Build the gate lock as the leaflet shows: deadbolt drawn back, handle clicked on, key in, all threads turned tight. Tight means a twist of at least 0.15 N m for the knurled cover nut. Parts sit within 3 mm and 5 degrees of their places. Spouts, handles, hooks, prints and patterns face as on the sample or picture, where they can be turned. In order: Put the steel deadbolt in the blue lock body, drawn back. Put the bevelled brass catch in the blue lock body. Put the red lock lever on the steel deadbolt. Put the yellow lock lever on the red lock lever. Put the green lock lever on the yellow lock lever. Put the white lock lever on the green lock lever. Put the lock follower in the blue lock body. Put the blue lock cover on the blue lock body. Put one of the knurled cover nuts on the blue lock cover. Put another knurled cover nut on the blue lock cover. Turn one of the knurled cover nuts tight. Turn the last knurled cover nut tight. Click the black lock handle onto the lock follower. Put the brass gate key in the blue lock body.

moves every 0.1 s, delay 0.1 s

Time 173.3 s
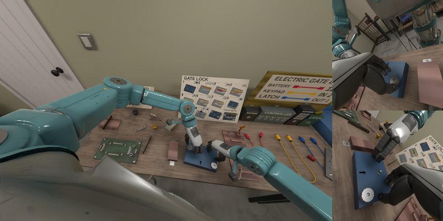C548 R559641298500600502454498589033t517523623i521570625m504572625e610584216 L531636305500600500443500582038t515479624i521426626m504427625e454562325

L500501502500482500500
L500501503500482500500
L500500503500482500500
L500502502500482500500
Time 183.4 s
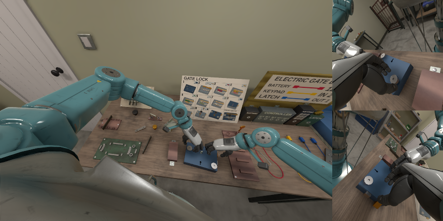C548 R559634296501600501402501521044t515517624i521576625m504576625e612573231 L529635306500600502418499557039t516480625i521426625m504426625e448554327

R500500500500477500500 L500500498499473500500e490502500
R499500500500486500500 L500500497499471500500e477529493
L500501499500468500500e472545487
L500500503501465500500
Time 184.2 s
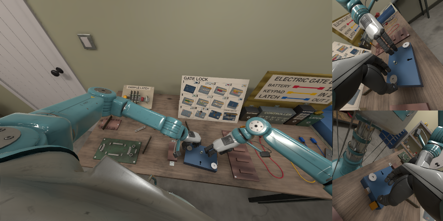C548 R559634296501600501401501489044t515517624i521576625m504576625e608572238 L529635305499600500406499465039t516480625i521426625m504426625e438573320

hold
L500501500
L500501499500501500500
hold
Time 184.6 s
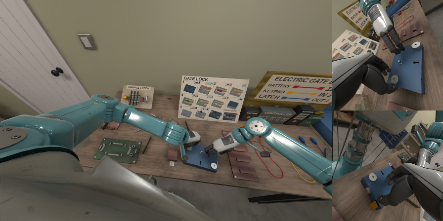C548 R559634296501600501401501489044t515517624i521576625m504576625e608572238 L529635306500600501413501450039t516480625i521426625m504426625e439576318

hold
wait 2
L499500499
hold
hold
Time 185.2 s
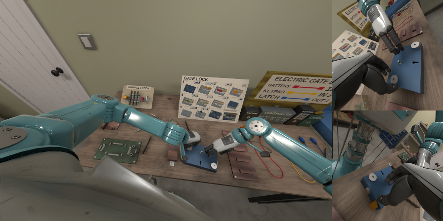C548 R559634296501600501401501489044t515517624i521576625m504576625e608572238 L529635305500600501413501451039t516480625i521426625m504426625e439576318

hold
R499500506500497500500t500502500 L500500493500498500500t499493500i500504500m500505500e503501500
R499500514500493500500t501507500i500496500m500498500 L499500484500495500500
R498500525500489500500t500502500i500499500 L497500471500492500500t500493500i500504500m500505500
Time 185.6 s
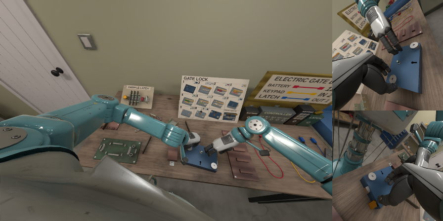C548 R559634298500600501401501486043t515518624i521576625m504576625e607572239 L529635304500600501414501449034t515477625i521428625m504429625e439577318

R497501533500485500500t500506499i500496500m500497500 L498501462500489500500i500504500m500505500
R494500536500483500500t500498500i500501500m500499500 L512502465500486500500i500504500
R491500532501482500500t500498500 L528503476500484500500t500497499i500501500m500501500e544521481
R482500520501482500500m500501500 L539504489500485500500t501488497i500506499m501503499e549514482
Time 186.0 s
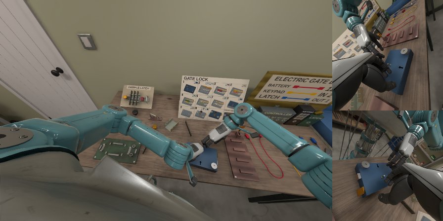C548 R557634311500600500406500465037t515522624i521573625m504574625e594570254 L532636290500600500424501435024t515472625i521433625m504434625e446585312

R473500506500483500500 L541505497500487500500t500498500i500501500m500501500e544509483
R464500493500484500500 L529510501500492500500t500502500i500501500m500501500
R459499485501484499500 L515516501500496500500t499506501m500499500
R458500482500485499500 L505518500m500499500
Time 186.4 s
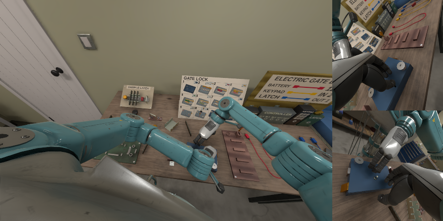C548 R545634312499600501417500444040t515519624i521575625m504575625e580568263 L545639289500600500435500424019t515469624i521435625m504435625e463589305

R460501483500486500500 L502516500
R472507487500490500500 L499513500
R485512493500494501500 L498513501t502500501
R495515498 Lt503497500i500501500m500501500
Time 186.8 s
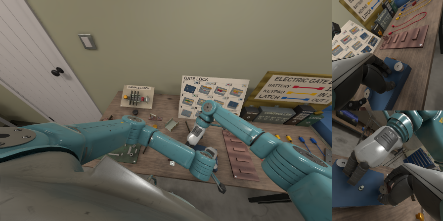C548 R531636306500600501429501430040t515519624i521575625m504575625e575571264 L547641289501600500435501424022t513472624i521435625m504435625e465591303

R499514500 Lt503492498i500505499m500503499
R501509501 Lt503486497i500508498m500504499
hold
hold
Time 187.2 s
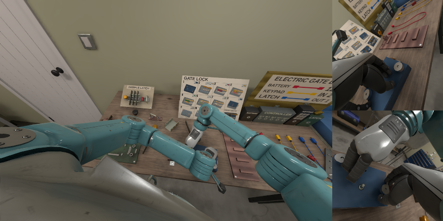C548 R530640305499600501429500429040t515519624i521575625m504575625e572573264 L547641289501600500435500424014t513468622i521440624m504438624e465591303

Lt502494499i500501500
Lt501501501i500498501m500498501
Lt501505502i500496502
Lt500507502i500495502m500496502
R501500501 Lt500508503i500494502
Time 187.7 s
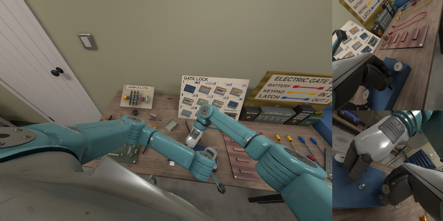C548 R530640305499600501429500429040t515519624i521575625m504575625e572573264 L547642289502600501435501424003t515460621i521444623m504440623e465591303

R501500502 Lt500509503i500493502m500496502
hold
Lt500510503m500495502
Li500493502
hold
R501500500500501500500t500505500i500496500m500495500 Lt500511503
R501500500500502500500
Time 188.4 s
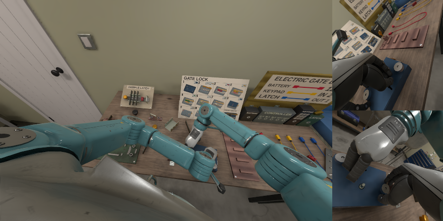C548 R530640306499600501429500429040t515519624i521575625m504575625e572573264 L547641289502600501435502424004t515460621i521442623m504439623e464591303

R501501500500503500500t500505500i500496500m500495500
R501501501499504500500t500504500i500496500m500495500e504498500 Li500493502
R501501501499504500500t500504500i500496500m500495500e504498500
R501500501500504500500t500504500i500496500m500495500e504499499
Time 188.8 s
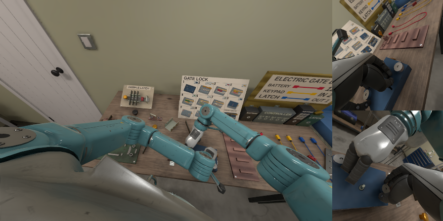C548 R530640305499600501427500432030t515525624i521570625m504569625e573573264 L547641289502600501435502424007t515462621i521441623m504438623e465591303

R500500501500503500500t500504500i500496500m500495500
R500500501500503500500t500504500i500496500m500499500
R500501501500513500500t500499500i500495500
R501501500500530500500t500506498i500497499m500497499
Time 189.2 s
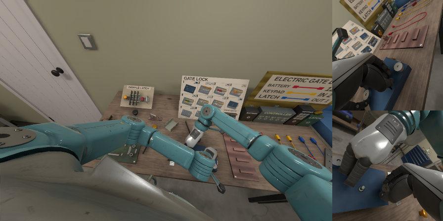C548 R530640306499600501423500436023t515528625i521566625m504565626e574573263 L547642289502600501435502424009t515463621i521440623m504438623e465591303

R501501499500543500500t501519494i499490496m500493497
R500501500500547501500t503530489i499483494m500490496
R499500501500537501500t504531487i499482493m501488495e530507476
R499499502500520501500t505527490i499486495
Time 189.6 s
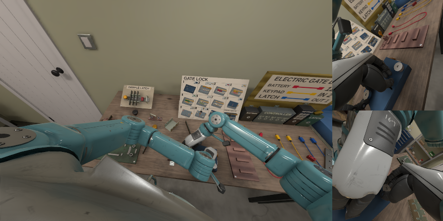C548 R530640305500600501401500483018t514530624i521562624m504565625e588578253 L547642289501600501435501424009t515463621i521440623m504438623e464591303

Rt508530488i498486495m501486495
R500499503500501501500i498487495
hold
Rt509530487m500486494
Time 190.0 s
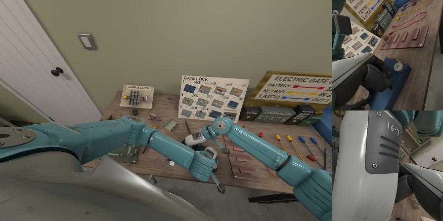C548 R530640305499600501400499500018t511530624i521560624m505565626e592578250 L547641289502600501435501424009t515463621i520440623m504438623e464591303

R500499504500501500500t510533485i499485493m500485493 L497511500501500501500
R500499504500508500500t510535484i499483493m500484493 L496511499505500497500
R500500504500515500500 L495511498511500493500
R500500503500519500500t510535483m500483493 L494511497514500491500e493508493
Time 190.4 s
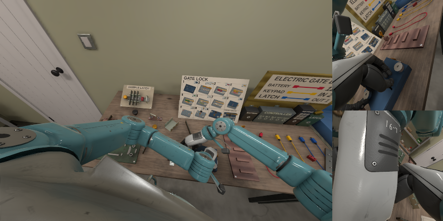C548 R530640305499600500400499504017t512531624i521560624m504565626e593578249 L547641289504600504436505424011t515463621i521438624m504437624e464591303

R500500503500520500500 L495512497515500491500t500510504e495508492
R500500504500521500500 L495512498514500491500t501513504e495508491
R500500504500521500500t513536483 L496512499513500492500t501515505
R500500503500520500500 L497512500510500494500t502518505
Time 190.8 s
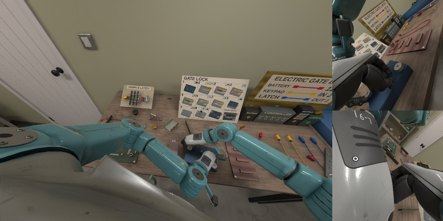C548 R530640305499600500406499534016t510531623i522559624m503566626e597580244 L546641288519595525439532428011t514461621i521435625m504435625e462595300

R500500503500519500500 L497512501507500496500t502520505
R500500503500513500500t517536483m502482492 L498513501504500499500t502523505
Rt506533484i498486494m502478490 Lt503525505
R503500503t496521489i499485493m502484493 Lt503528505
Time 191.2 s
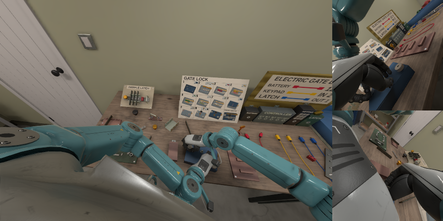C548 R529640305499600501415498553000t525548618i521556623m504562625e599581241 L547641288525591533441542431011t515461621i521435625m504435625e462596298

Rt495518491m501486494 Lt502530505
Ri500481492m501487495 L498512501t502532505
Rt496517490m501486494 Lt502534505
Rt496518490i498480491 Lt502536505
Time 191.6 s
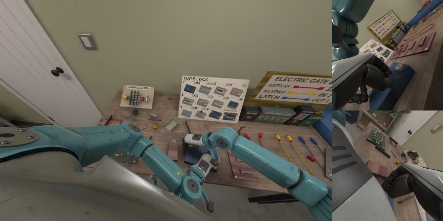C548 R529640306498600501415498553000t524551618i521557624m504560625e598581241 L547641288525591534441542431012t516462621i521435625m504435625e462596298

R505499499t496513493i498483492m501488494 Lt501536504
R504495498t493497501i498495497m500499498 L498515499500500502500t501537503
R504491498t491477506i497509501m499510500 L497515499t501538502
R504489499t492470506i500516502m500512500 Lt501539502
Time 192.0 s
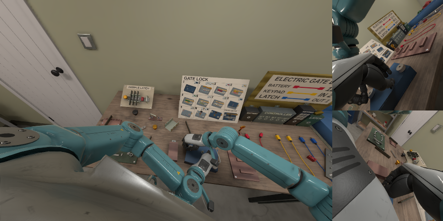C548 R529639305499600501415498553000t523550618i521557624m504560625e599581241 L547640288526590534441543431014t516464623i521435625m504435625e462596298

R505492502i500516502m500515501 Lt501540502
R506496506m500508500 Lt501541502
R506500506500489499500m500503500 Lt501541501
R504501503500471499500 Lt501542501
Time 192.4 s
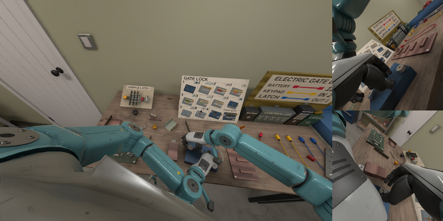C548 R530635306499600501415499553037t515522624i521573626m504574625e600579242 L547640289526590534442543431016t516465623i521435625m504435625e462596298

R502501502500456500500 Lt501542500
R500500501500448500500 Lt501543500
R499499501500444500500
R500499501501443500500
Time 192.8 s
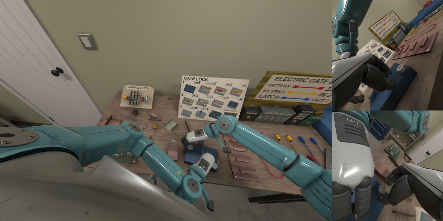C548 R531636307500600500400500502039t515520624i521574626m504574625e593576251 L547640289526590534442543431017t516467622i521435625m504435625e461596298

R500501500500450501500 Lt501541501
R500506500500471500500 Lt501540501
R500510500500489499500 Lt501539502
R501512500
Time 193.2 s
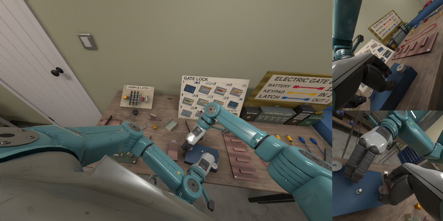C548 R531636307499600501419499441039t515520624i521574626m504574625e578572262 L547640289526590534442543431018t517468622i521435625m504435625e462596298

R501510500 Lt501538502
hold
hold
hold
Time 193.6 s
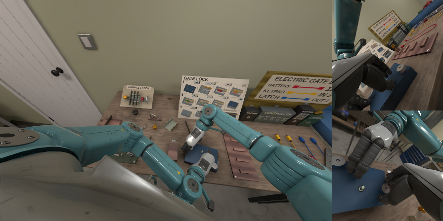C548 R531640307500600501421500439039t515520624i521574626m504574625e575573263 L547640289526590534442543431017t516467623i521435625m504435625e462596298

hold
R500501501500502500500t500505500i500495500m500496500
R500501501500503500500t500506500i500494500m500495500
R501501500500504500500t500506500i500494500m500495500
R501500500500504500500t500505500i500494500m500495500 Lt501539501
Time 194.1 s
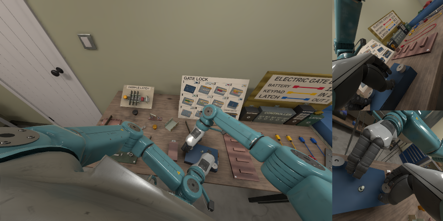C548 R531640307500600501419500441033t515523625i521570626m504571625e575573262 L547640289526590534442543431017t516466622i521435625m504435625e462596298

R500500500500504501500t500504500i500494500m500495500
R500500500500504501500t500504500i500499500m500495500
R501500500500503500500t500504500m500495500 Lt500539502
R501501501500506500500t500499500m500495500
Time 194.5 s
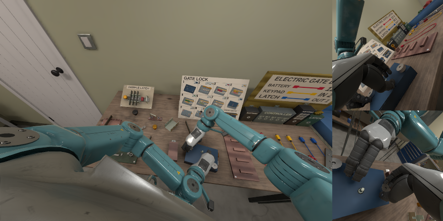C548 R531640306499600501416500446023t515528625i521566626m504565625e577574261 L547640289526590534442543431017t517467621i521435625m504435625e461596298

R500501500500521500500t500505499i500493499m500498499e521503488 L496515497
R500501500500537500500t501515495i500486496m500495497 Lt500539502
R501500499500546500500t503526491i499482494m500493496
R500500500500545501500t505528489i499482493m500492496
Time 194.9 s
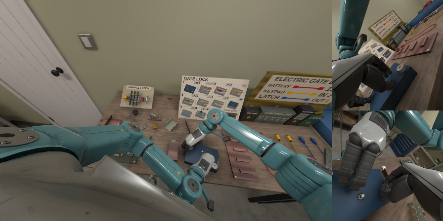C548 R531641307500600501404500471020t513529624i521564626m504563625e585576256 L547640289526590534442543431017t516467622i521435625m504435625e462596298

R499499500500529502500t509527490m500491496
R499499501500512502500m501490496
Rt510526490
Lt501540502
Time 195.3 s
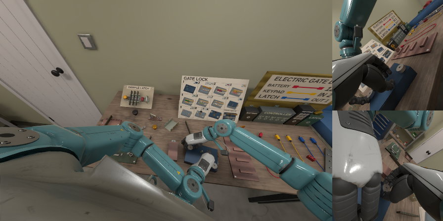C548 R531641306499600501401499513018t511531624i523562625m503564625e594579248 L547640289526590534442543431017t516467622i521435625m504435625e461596299

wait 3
Rt509526490
hold
hold
Lt502540501
hold
Lt502541501
Lt502540502
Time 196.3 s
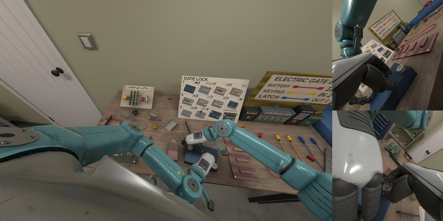C548 R531641306499600501401499513018t514530624i523562625m504564625e594579248 L547640289526590534442543431018t516467622i521435625m504435625e461596298

Rt509526490
Lt502539502
hold
Lt502540501
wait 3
R500499502500503500500 Lt501540502
R500500502500515500500t508533485i497480492m501487495
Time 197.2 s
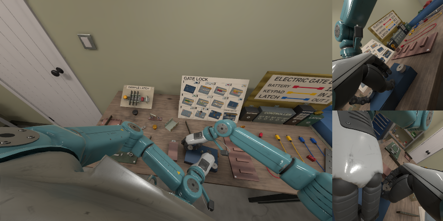C548 R531641306499600501401499513018t516530624i523562625m504564625e594579248 L547640289526590534442543431017t516467622i521435625m504435625e461596298

R500500503500528499500t508535484i497479491m501486494e514500489
R499500503500535500500
R500500504501535500500t510536483 Lt502541501
R501499505501524500500
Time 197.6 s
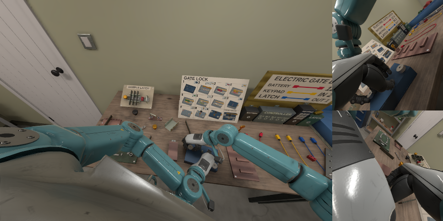C548 R530640306499600500413500549012t521534623i521558624m504564625e598579244 L547640289526590535442543431017t516467622i521435625m504435625e462596299

Rt495522489i499484493
Rt495516492m500489496
Ri501482492 Lt499540501
Rt496514492i503482492m500490496
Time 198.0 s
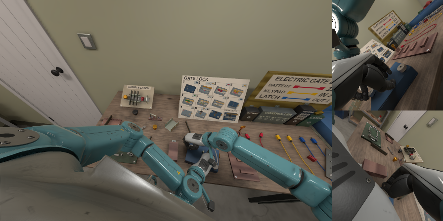C548 R529640307499600501421499561000t524552617i517554622m505557623e599580242 L547640288526590534442543431018t518468622i521435625m504435625e462596298

Rt496515492i502481492m500490496
Rm500489496 Lt498539501
Ri499480491
Rt494517491i500479490m500488495
Lt497539502
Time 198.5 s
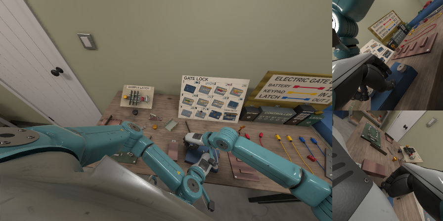C548 R529639307499600501421498561000t527552618i520554624m504556625e599580242 L547640288526590534442543431018t517468622i521435625m504435625e462596298

hold
R505503499t493515491i499480491 Lt497538502
Rt492508495i499485494m501491496 Lt497538501
Rt491501498i499490497m501494498
Rt490495501i499495499m501496499
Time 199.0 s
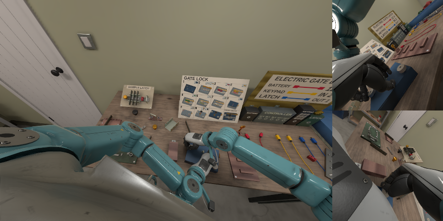C548 R529639307499600501421498561000t526551618i519554624m503556625e599580242 L547640288526590534442543431018t517468622i521435625m504435625e462596298

Rt491487503i502501501m501499500 Lt497537501
Rt493499500i501493498m501495498
Rt494512494i500484492m501490495
Rt496520489i499478488m501487493 Lt497536502
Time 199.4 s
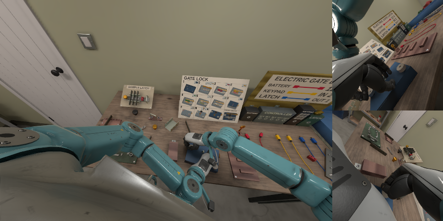C548 R529639307499600501421498561000t525548618i519555625m504557625e599580242 L547640288526590534442543431018t517468621i521435625m504435625e462596298

Lt497536503
R505501499t497515493i501481491m501490495 Lt497535503
R504497497t493498501i499496497m500501498
R503492497t490478505i500512500m500511500 Lt497535502
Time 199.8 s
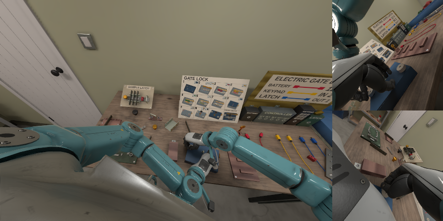C548 R530639307499600501421498561000t527550618i522554625m505557625e599580242 L547640288526590534442543431017t517467621i521435625m504435625e462596298

R503490498t489470506i501518500m500511499
R504492500500496500500i500517501m500516501
R507496503500489500500m500510501
R508499504500478499500 Lt498534503
